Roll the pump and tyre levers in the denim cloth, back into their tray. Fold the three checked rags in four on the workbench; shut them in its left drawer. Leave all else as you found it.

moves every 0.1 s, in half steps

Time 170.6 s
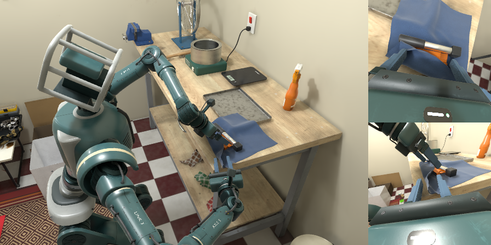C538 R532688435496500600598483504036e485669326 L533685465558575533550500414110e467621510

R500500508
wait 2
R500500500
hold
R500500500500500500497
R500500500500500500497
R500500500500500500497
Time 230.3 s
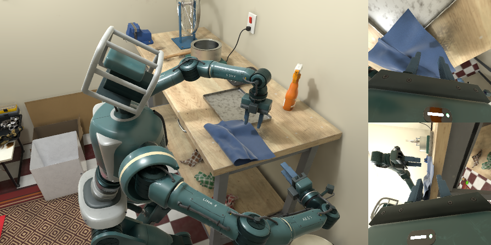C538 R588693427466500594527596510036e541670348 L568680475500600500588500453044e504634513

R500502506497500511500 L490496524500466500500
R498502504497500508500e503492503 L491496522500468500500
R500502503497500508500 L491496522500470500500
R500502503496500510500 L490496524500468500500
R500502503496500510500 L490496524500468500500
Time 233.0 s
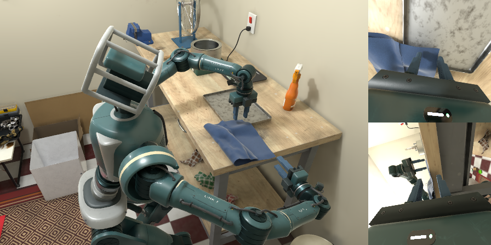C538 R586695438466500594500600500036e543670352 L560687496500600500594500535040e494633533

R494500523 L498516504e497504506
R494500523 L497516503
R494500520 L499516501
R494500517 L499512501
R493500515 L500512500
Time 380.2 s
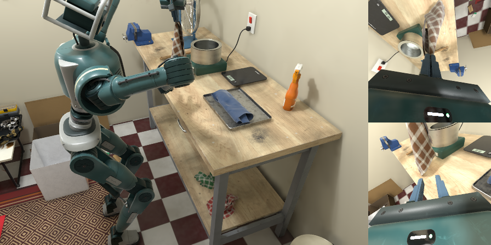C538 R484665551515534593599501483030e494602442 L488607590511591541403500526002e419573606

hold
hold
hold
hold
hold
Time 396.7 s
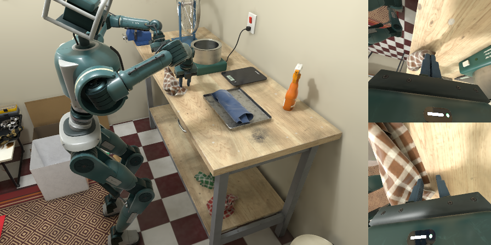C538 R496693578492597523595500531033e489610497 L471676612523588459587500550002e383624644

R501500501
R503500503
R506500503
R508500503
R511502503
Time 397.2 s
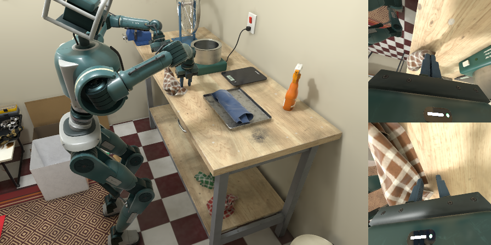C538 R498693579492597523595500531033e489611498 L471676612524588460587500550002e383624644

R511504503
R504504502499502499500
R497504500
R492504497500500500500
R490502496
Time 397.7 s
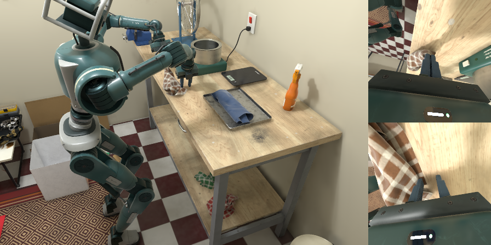C538 R498694579493597523595500531033e489612498 L471676612524588459587500550002e383624644

R490500496
R492500497
R496500498
R496500498
hold
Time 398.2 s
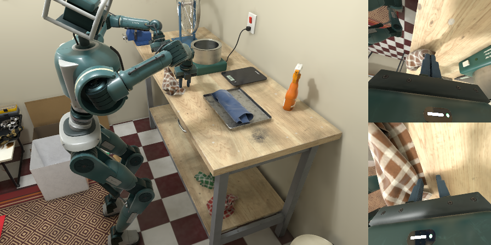C538 R496694578493597523595500531033e489610498 L471676612523588459587500550002e383624644

hold
hold
R500500500502500496500
R500500500504500490500
R500498500505500487500
R500498500505500487500
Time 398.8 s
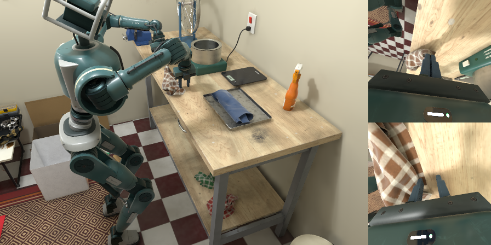C538 R496694578498597525595494531033e488607497 L471676612524588459587500550002e383624644

hold
hold
hold
hold
R501504501500500497500
hold
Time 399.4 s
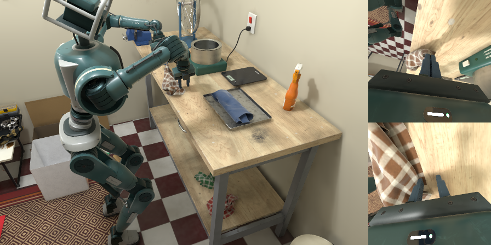C538 R496694578502597526595490531033e487606498 L471676612524588459587500550002e383624644

R500502500500500500500
hold
hold
R497502500 L499500499
R496504498 L496500498
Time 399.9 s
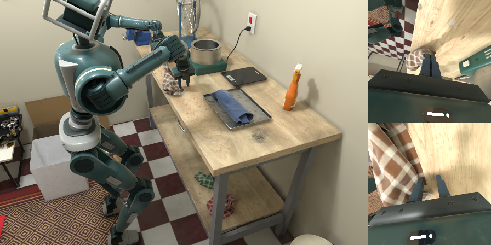C538 R496694578502596526595490530032e487606498 L471676612523588459587500550002e383624644

R490504496 L490500496
R483502494 L486500494
R482504493 L483498494
R482504493 L482498495
R479504492 L482500495
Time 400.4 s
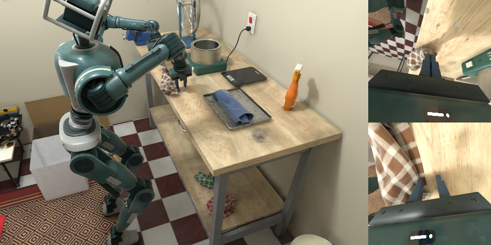C538 R491694577502596527595490530032e486603497 L466676610524588460586500550002e379625644

R478504491 L482500493
R478504491 L482500493
R479504492 L482500493
R479504492 L482500493
R479504492 L482500493
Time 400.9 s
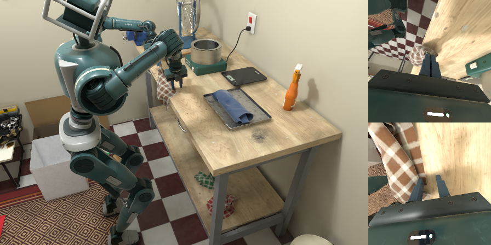C538 R486694575502596526595490530032e485600497 L461676608524588460586500550002e375626644

R480504491 L482500495
R482504493 L485500495
R487504495 L490500496
R492502497 L494500497
hold
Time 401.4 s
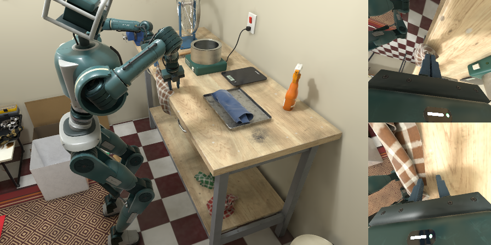C538 R482694573502596526595490530032e483598497 L458676607523588460587500550002e371628643

hold
L500500500
hold
hold
hold
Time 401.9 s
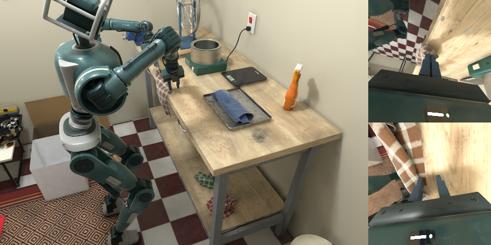C538 R482694573502596526595490531032e483598497 L458676607523588459587500550002e371628643

hold
hold
hold
hold
hold
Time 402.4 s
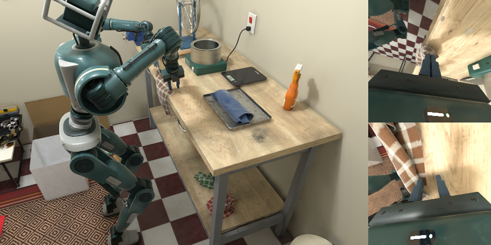C538 R482694573502596526595490531032e483598497 L458676607523588459587500550002e371628643

hold
hold
hold
hold
hold
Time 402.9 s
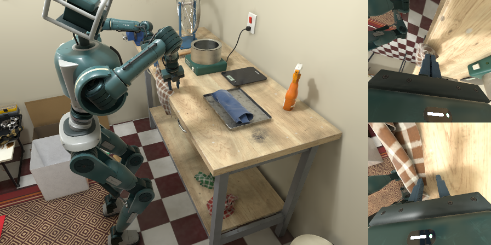C538 R482694573502596526595490531032e483598497 L458676607523588459587500550002e371628643

hold
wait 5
L497502497
L494502497
R497504500 L489504494501500501500
R496504498 L485506493501502501500
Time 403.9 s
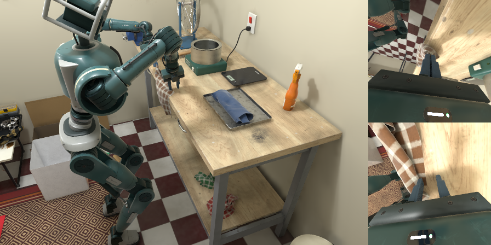C538 R482694573502596526595490530032e483598497 L457677607523589460586500550002e370628643

R494502497 L480508491
R494502497 L479510490503502500500
R496504498 L479508490
R496504498 L479508490501502501500
R494502497 L479508490
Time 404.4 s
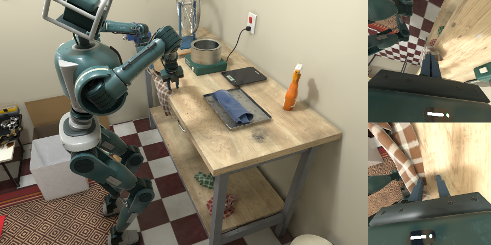C538 R481694573502596526595490530032e483597497 L452679604522589461587499549002e365630642

R493504498 L479508490501502501500
R493504498 L479508490501502501500
L483508491501502501500
L489506494
R499502499 L492504497
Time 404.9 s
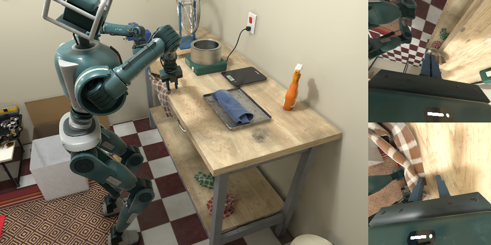C538 R480694572502596526595490530032e482596497 L446681601521590462588500548002e362632641

hold
hold
hold
hold
hold
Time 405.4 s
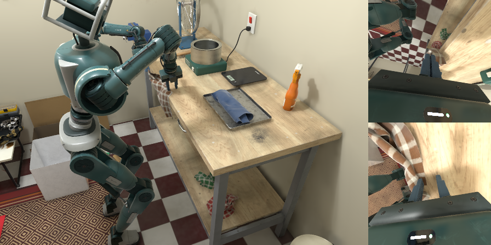C538 R480694572502596526595490530032e482596497 L446681601521590462588500548002e361632641

hold
hold
hold
hold
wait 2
L504500502500502500500
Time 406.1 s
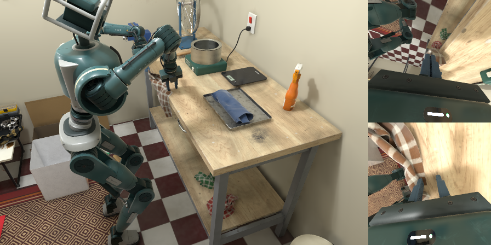C538 R480694572502596526595490530032e482596497 L446681601521590462588500548002e361632641

L507502504
R501504501 L513502510500502500500
R504504502 L520504515500504500500
R506502503 L525504517500506500500
R506502503 L526504522500506500500
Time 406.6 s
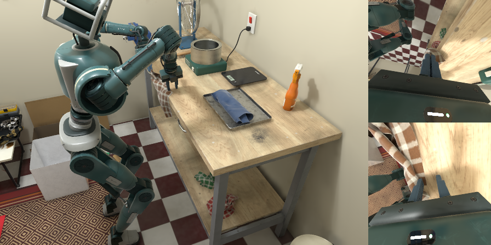C538 R480694572502596526595490531033e483597497 L449682604519590461589500545002e366630642

R506504503 L526504522
R507502502 L528504520500504500500
R510502502e501502499 L528506520501506499500e530484505
R511504503e506510500 L528506520501506499500
R513502505 L529502519500504500500
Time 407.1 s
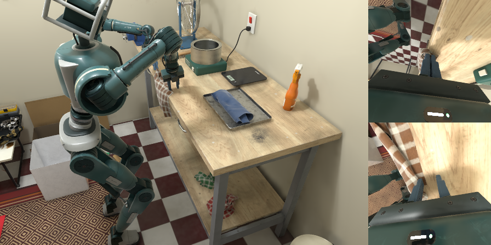C538 R482694573502597526595490531033e484598497 L457683609518590460591500540002e374627644

R517502506 L528506518500504500500
R521504508 L529506519500504500500
R523502506 L528504518
R524502508 L529504516
R525502509 L531504515
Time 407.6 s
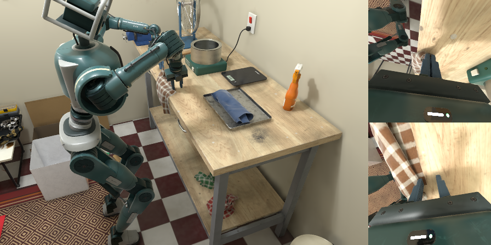C538 R487694575502597526595490531033e486601497 L465684614516590460593500538002e382625644

R525504509 L529504513
R525502509 L527504513
R525502509 L527504513
R525504509 L527504510
R527502510 L527504510
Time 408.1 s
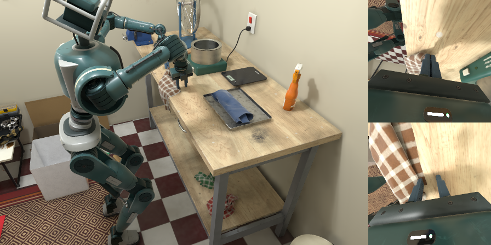C538 R494694577502596526595490531033e487605497 L473685618516590460593500538002e390624644

R528502509 L525504512
R524504508 L522504512
R521502508 L521504510
R515502507 L515502507
R510504504 L510502504
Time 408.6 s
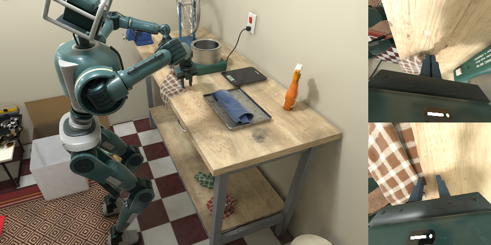C538 R499694579502597526595490531033e488609498 L479686621516590460593500538002e396624643

hold
hold
L500500500
hold
hold
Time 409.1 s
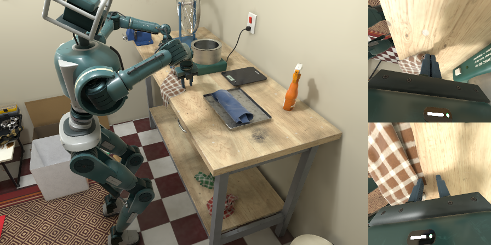C538 R500694580502596526595490531033e488609498 L480686621517590460593500538002e396624643

hold
hold
R501502501500500500467
R501500501
R501496501
R498486504
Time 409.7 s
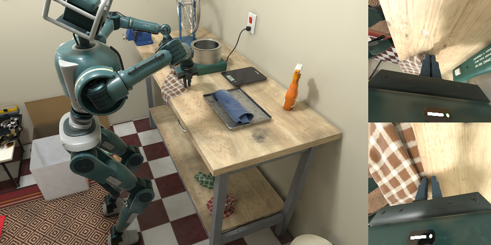C538 R500693580502597526595490531007e488609498 L480686621516590460593500538002e396624643

R497480508
R490486518501498507500
R482494528504498516500
R478498532504498518500
R477500531504498518500
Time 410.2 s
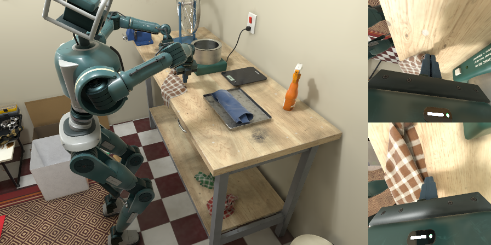C538 R496691586491595528595500532000e488613500 L480686621516590460593500538002e396624643

R477500531504498518500
R478500529504498518500
R480502528504498516500
R481506524503498511500
R488508517
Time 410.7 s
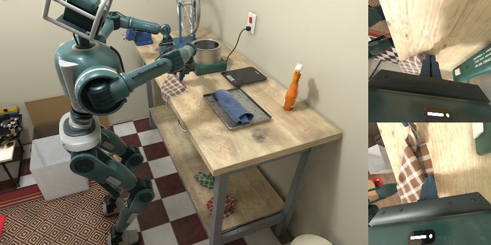C538 R490691594477592531593512534000e486622505 L480686621517590460593500538002e396624643

R491510511501500501500
R494508506
R497504503
hold
hold
R500502500
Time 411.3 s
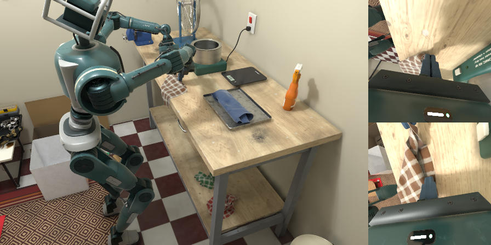C538 R489693595477592531593512534000e485623507 L480686621517590460593500538002e396624643

R500504500
hold
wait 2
R500502500
R500504500
hold
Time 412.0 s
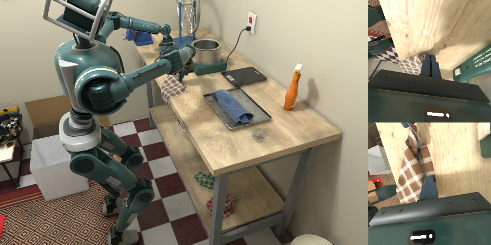C538 R489693595477592531593512534000e485624507 L480686621516590460593500538002e396624643

hold
hold
R500502500
R500504500
hold
hold
R500502500
R500504500
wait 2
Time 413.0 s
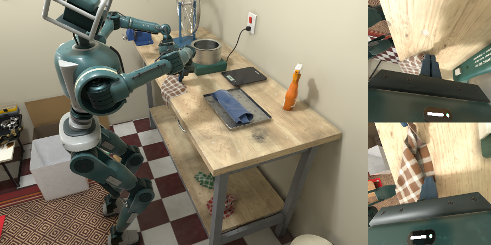C538 R489694595477592531593512534000e485624507 L480686621517590460593500538002e396624643

R500504500500500500540
R499504499500500500540
R497504500501500499540
R499504499500500497534
R497504497500498497500
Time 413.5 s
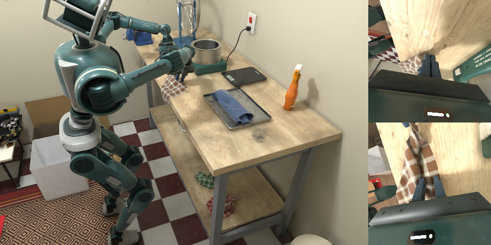C538 R489694595478592532593511534026e486623506 L480686621517590460593500538002e396624643

R499504499500500497500
R499506499500500497500
R497506497500500497500
R497504497
R499504499500500500500
